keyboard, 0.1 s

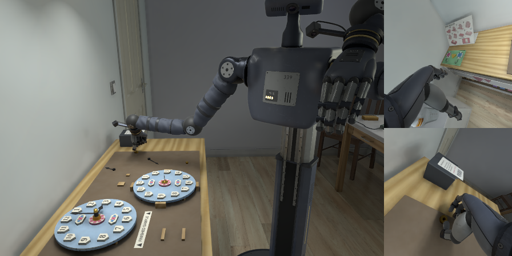R -324 571 1423, -8 100 1, 10 0 99, 15, tips 18 26 106, 17 69 107, 6 43 75, -10 40 66, -21 39 60. L 273 151 514, 0 100 0, 66 0 75, 96, tips 15 12 123, 21 -106 124, 4 -106 125, -13 -107 122, -28 -104 102. Base. Camera 607, -1 30 95, 100 2 0

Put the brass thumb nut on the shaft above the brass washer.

R> x1
